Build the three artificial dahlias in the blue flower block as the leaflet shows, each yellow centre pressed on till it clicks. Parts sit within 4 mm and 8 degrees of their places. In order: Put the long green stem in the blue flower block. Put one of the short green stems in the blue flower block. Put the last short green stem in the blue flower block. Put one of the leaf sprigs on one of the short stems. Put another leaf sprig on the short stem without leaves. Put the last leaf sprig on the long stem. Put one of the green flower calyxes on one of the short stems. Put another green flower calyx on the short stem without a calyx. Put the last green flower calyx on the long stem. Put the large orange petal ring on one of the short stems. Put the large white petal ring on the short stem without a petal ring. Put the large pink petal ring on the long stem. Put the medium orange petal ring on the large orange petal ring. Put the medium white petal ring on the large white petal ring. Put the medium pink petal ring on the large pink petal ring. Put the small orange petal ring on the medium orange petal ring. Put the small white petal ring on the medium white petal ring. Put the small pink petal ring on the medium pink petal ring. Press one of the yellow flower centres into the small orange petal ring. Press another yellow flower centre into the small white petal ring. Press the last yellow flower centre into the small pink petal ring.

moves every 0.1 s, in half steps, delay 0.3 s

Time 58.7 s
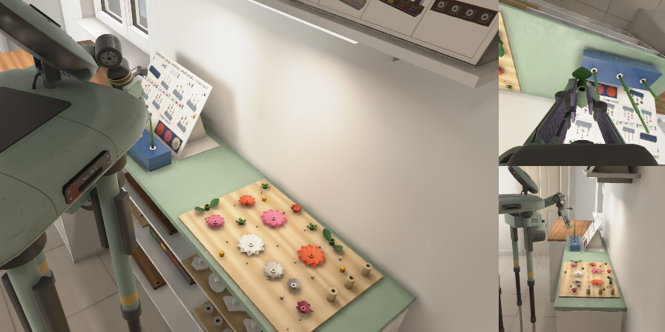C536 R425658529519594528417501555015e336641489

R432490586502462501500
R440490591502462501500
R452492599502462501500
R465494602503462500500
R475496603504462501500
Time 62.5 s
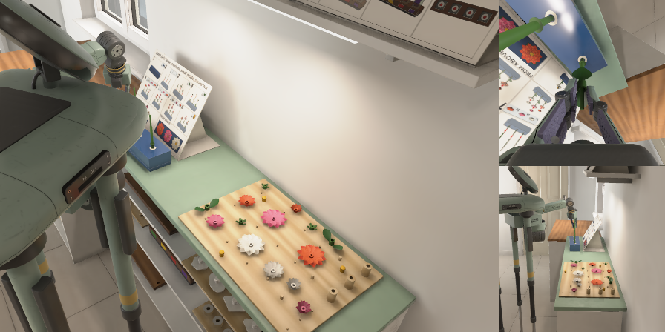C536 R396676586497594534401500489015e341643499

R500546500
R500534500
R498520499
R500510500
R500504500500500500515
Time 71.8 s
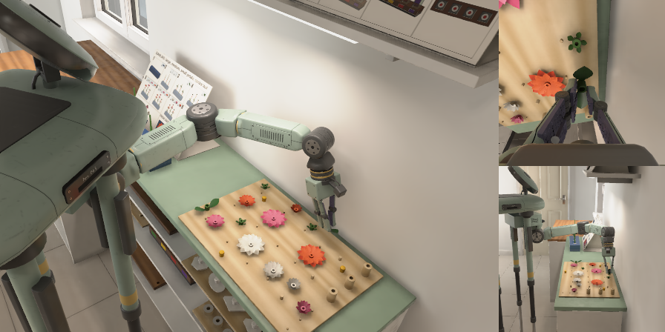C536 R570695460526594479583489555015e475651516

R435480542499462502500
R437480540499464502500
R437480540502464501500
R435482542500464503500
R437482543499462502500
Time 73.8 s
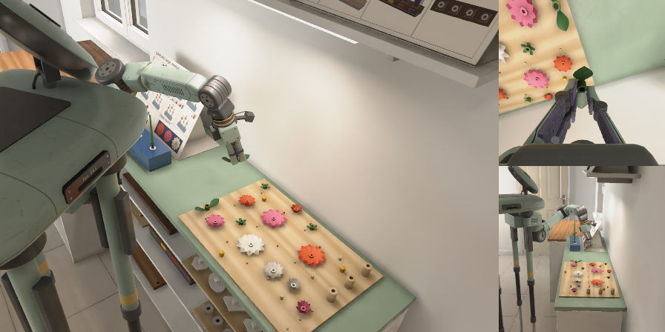C536 R500673505527594521461490591015e405631534

R432480542502462501500
R434480541502464501500
R434480541500462500500
R434482541499462502500
R434482541499464502500
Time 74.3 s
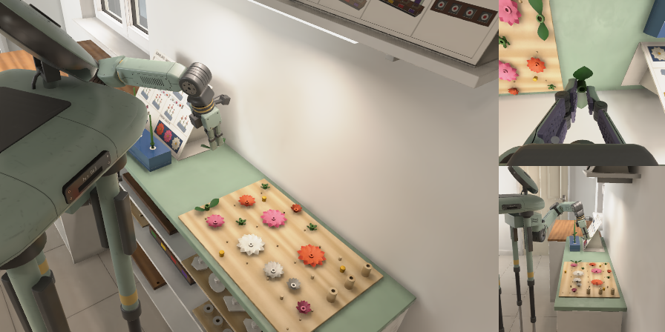C536 R482668516518594529432490573015e388629529

R434480541502464501500
R434480541502462501500
R435482542499462502500
R432482542499462502500e454482461
R434480541502464501500
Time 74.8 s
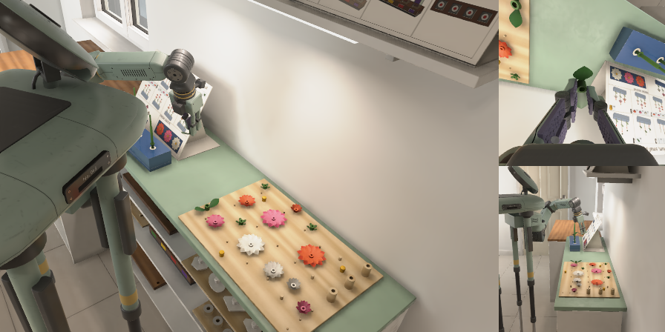C536 R464662527507594533411491545015e373627521

R435480539502464501500
R437482540500462500500
R438486539500462500500
R439488537502464501500
R440490536502464501500
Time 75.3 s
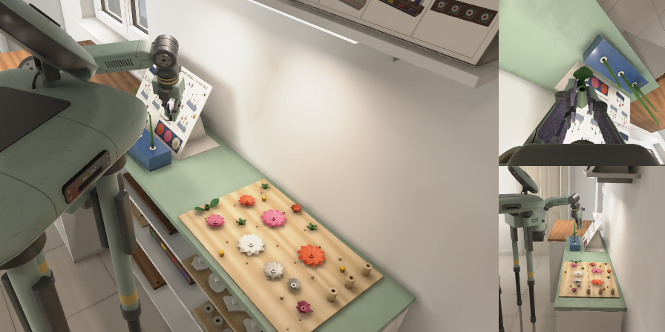C536 R448658537496594533402491516015e364624513

R446502535500474500500
R451516532500486500500
R470522519
R489524507
R500516500
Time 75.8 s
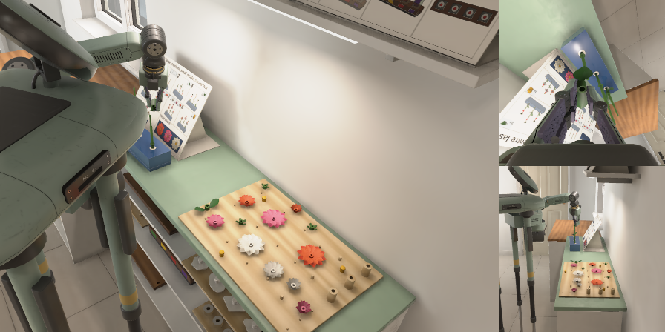C536 R431657548487595530401491486015e355624505

hold
hold
hold
R498506499
R497514497
R497524497e496516505
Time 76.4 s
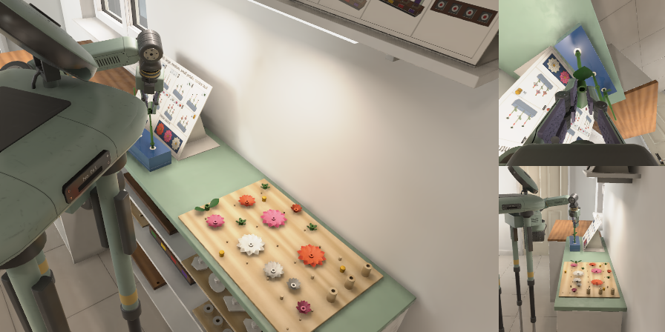C536 R430660549487594530401491486015e354626505

R498532499
R500540500
R500540500
R500532500
R500522500
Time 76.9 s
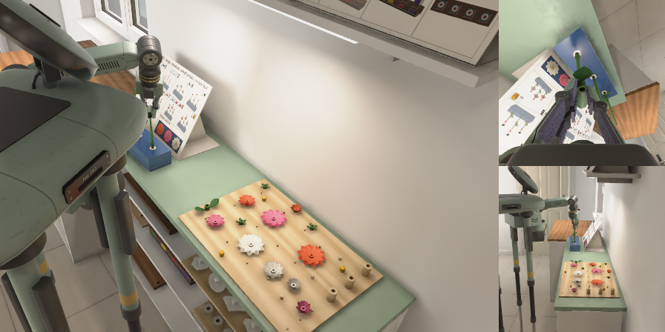C536 R429666548487594530401491486015e352629506

R500510500
hold
hold
hold
R502502501
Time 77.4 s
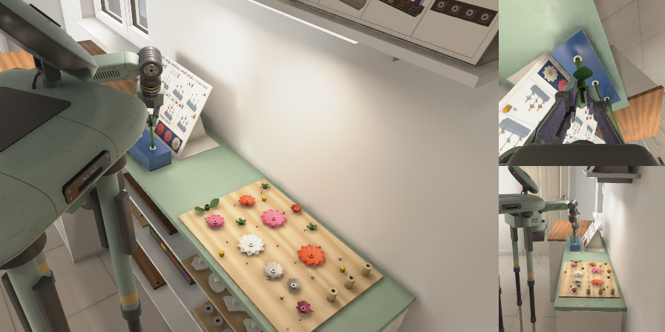C536 R429672548487594530401491486015e352631506

R503504503
R500506503
R500506500
R500508500
R500508500
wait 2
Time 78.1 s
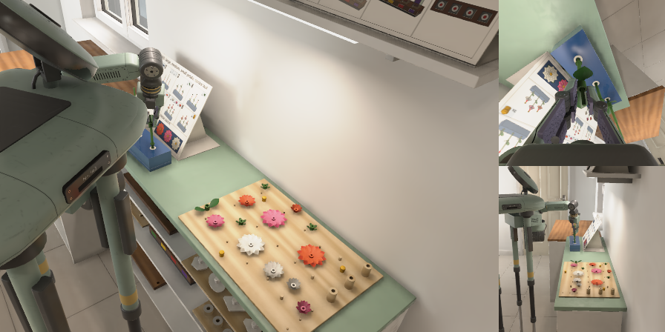C536 R429674549487594530401491486015e352632506

hold
R500512500
R500528500
R500542500
R500552500
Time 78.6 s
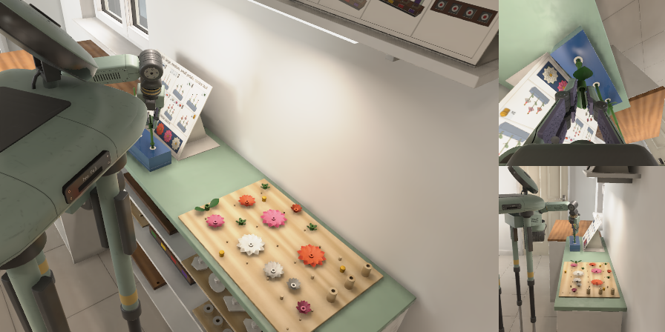C536 R429675549487594530401491486015e351632506

R500554500
R500544500
R500532500
R500520500
R501510498
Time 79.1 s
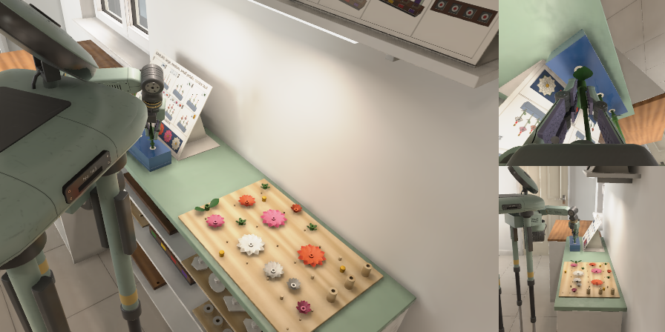C536 R429688549487594530401491486015e350637508

R500504500500500500515
R500502500
hold
hold
hold
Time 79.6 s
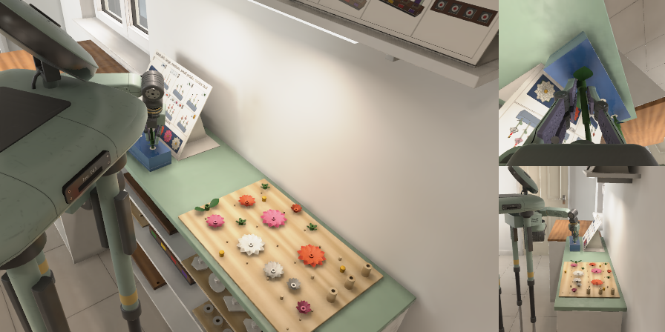C536 R429691549487594530401491486023e350639508

hold
R500482500
R500458500
R500430500e507476495
R500408500e511466493
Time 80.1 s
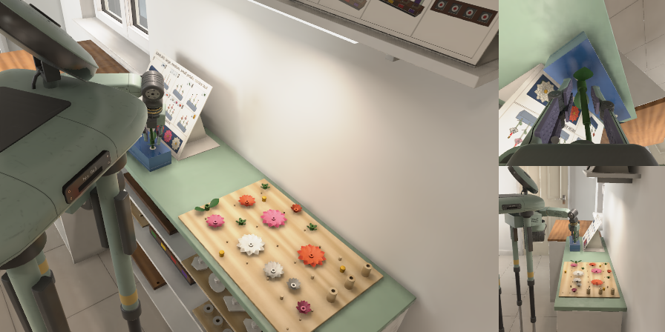C536 R429691549487594530401491486030e350639508

R500400500e515458492
R504402495500502500500e516460493
R521428481500512500500
R540460468501524498500
R556492459501532498500
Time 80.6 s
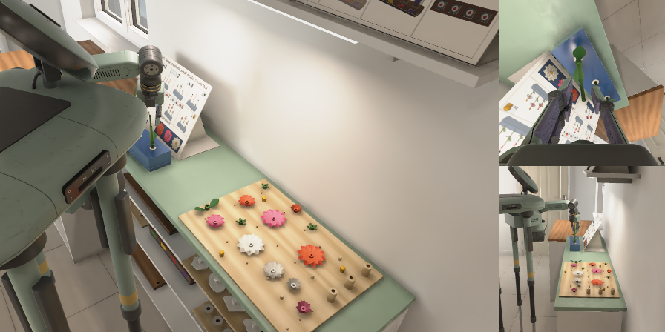C536 R429669549487594530401491486030e352631506

R567518452500536497500
R570536452500536497500
R570546452500538497500
R571554450498538496500
R574556450500538494500
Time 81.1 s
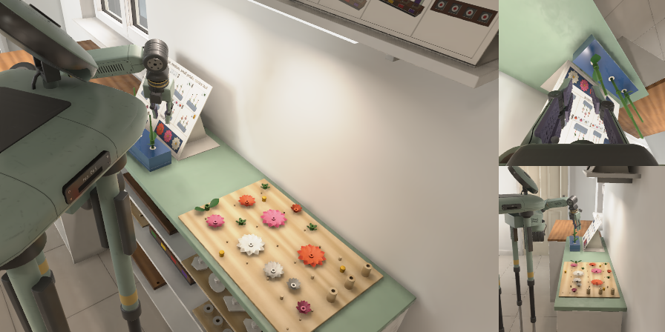C536 R445665537498594534401493514030e358629511

R573556452500538494500e539530544
R573556452498538496500e545530546
R574556450498538496500e553528545
R573556449498536496500e553526543
R570554449497536495500
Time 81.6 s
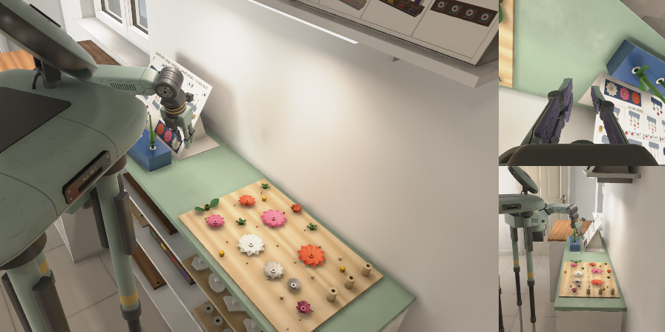C536 R464680524512594531412496548030e369634522

R568552448497538495500
R564546447498532496500
R553536450498524499500
R537522463498514499500
R521510476
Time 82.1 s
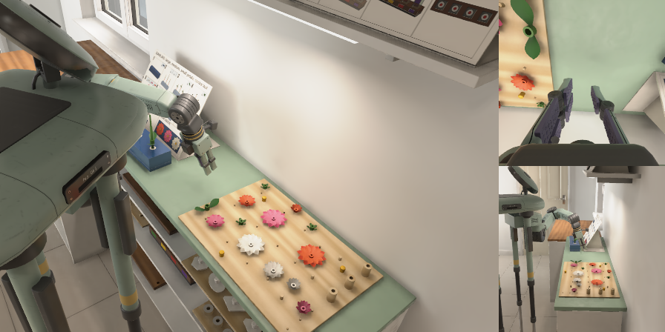C536 R483694510525594524433499574030e385640532

R508504488
hold
R500500500
hold
B499500500
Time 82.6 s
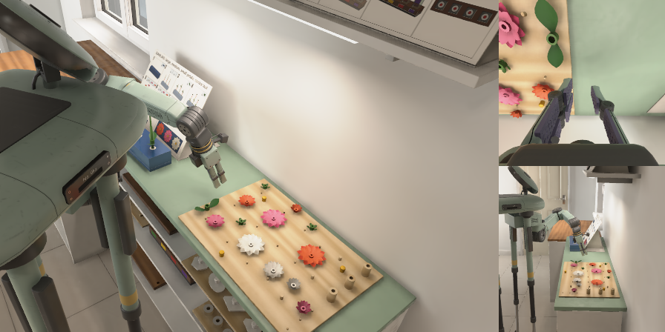C536 R488697504526594522437500578030e393640534

B490500500
B476499500
B462498500
B457498500
B464499501
B479500501
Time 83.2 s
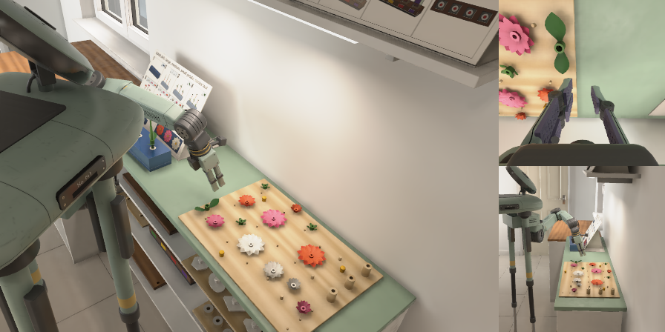C536 R487698498526594521437500578030e391640530

hold
hold
R502502501
hold
hold
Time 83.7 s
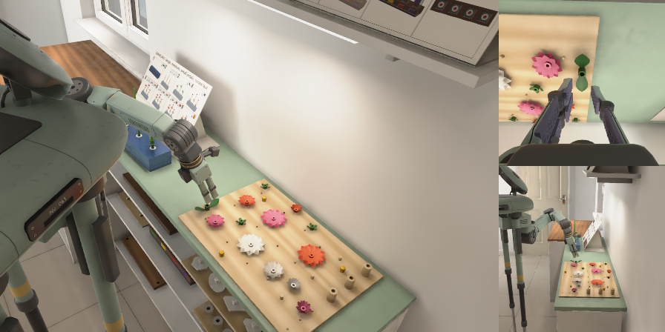C536 R483697485526594522437500578030e387640515

hold
R501520498
R501538498
R501546498500502500500
R500542500
R500532500
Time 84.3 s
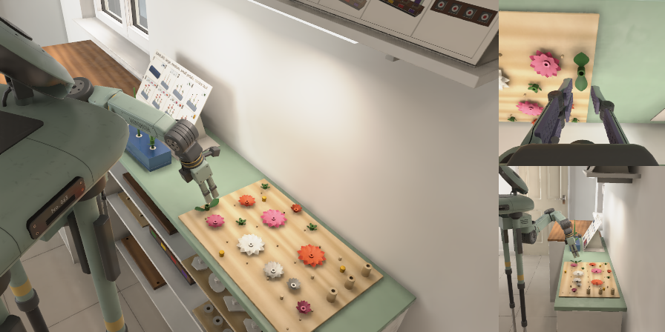C536 R483700486526594521437500578030e388641516

R500518500
hold
R500502500
R500500500500500500470
hold
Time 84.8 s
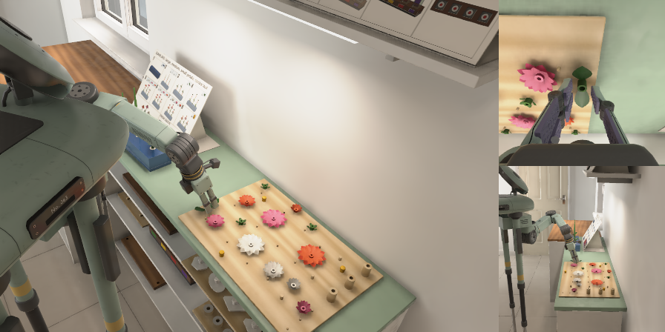C536 R483708486526594521438500578030e389644517

hold
hold
hold
hold
hold
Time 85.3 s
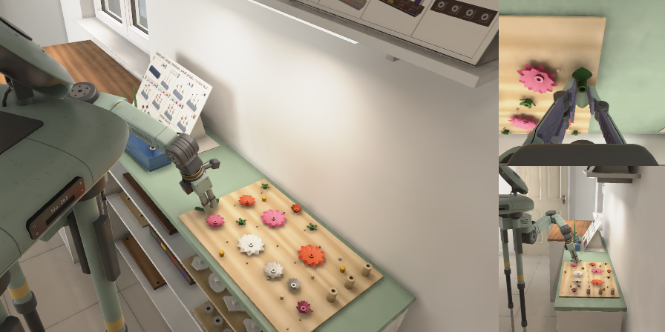C536 R483708485526594521438500578015e389644517

hold
R500482500
R497460503500498500500
R486438517500494500500
R471426533500488500500
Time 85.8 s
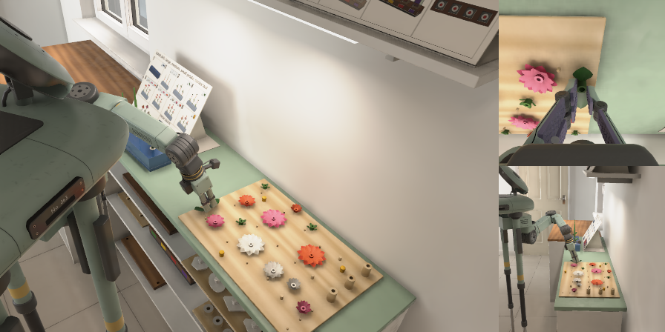C536 R483708485526594521438500578015e389644517

R457428550500480500500
R444432565500474500500
R439440571499472502500
R435442573499472502500e432498466
R435444573502472501500e442498466
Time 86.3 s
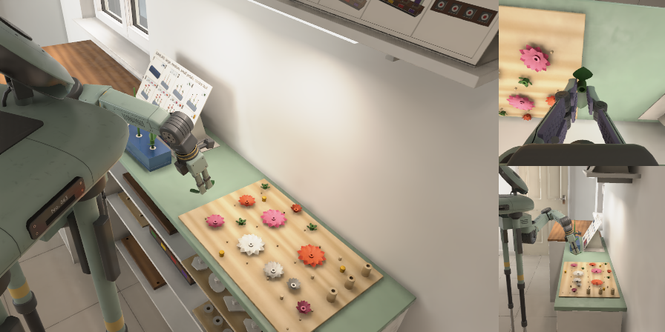C536 R476691494525594524429500571015e375638511

R435446573502472501500
R435448573500472503500
R433446575500472500500
R435448573500472500500
R438448573502472501500
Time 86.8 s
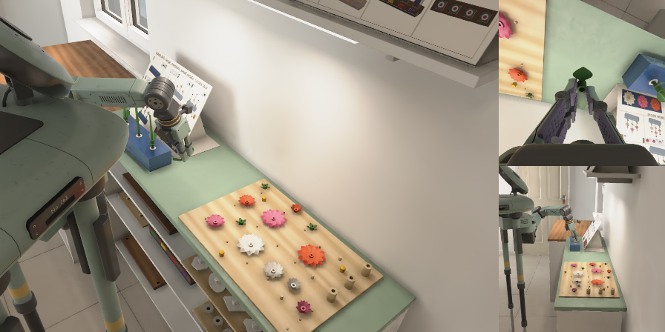C536 R459675513517594529414501550015e359637501

R436448574502472501500
R435448576502472501500
R435448576502472501500
R438448576502472501500
R439450574500474500500e505482494
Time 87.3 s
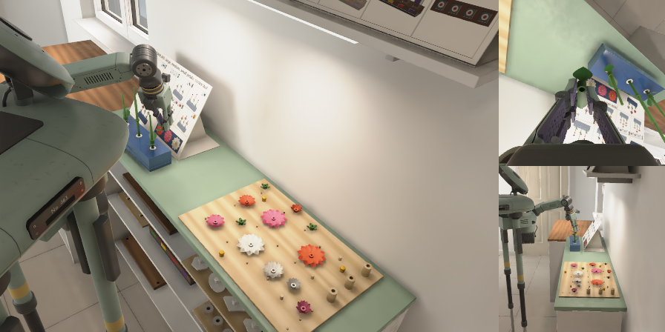C536 R443662531511594531404501529015e353634495

R438450576500472500500e510482498
R436450577502472501500
R439456574502472501500
R446474567502478501500
R456496554502484501500
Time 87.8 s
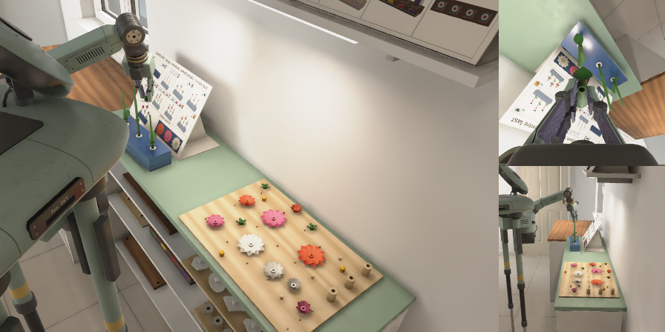C536 R424647554502595532400501501015e353627492

R477514533
R492520512502496501500
R502516501
hold
hold
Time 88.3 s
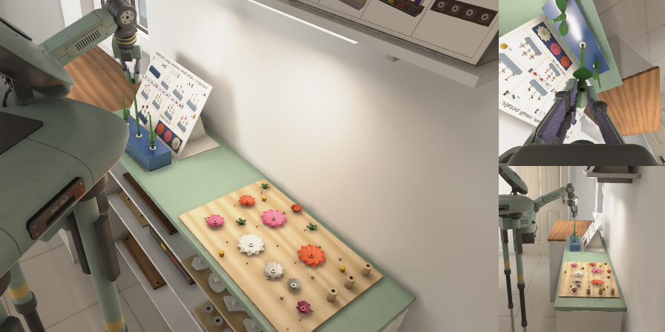C536 R412644567496595532401501486015e355626493

hold
R500506500
R500514500
R500526500
R500534500
R500538500
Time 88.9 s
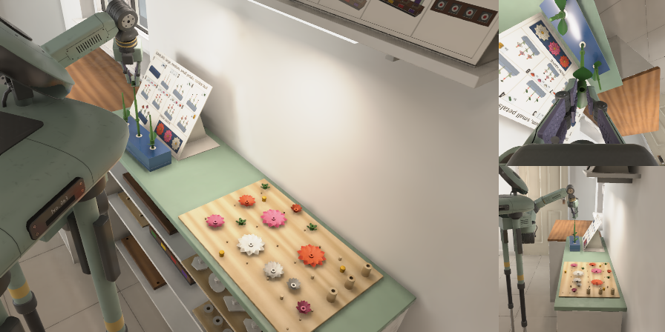C536 R413646567496595532401500485015e355627493

R500538500
R500532500
R500522500
hold
hold
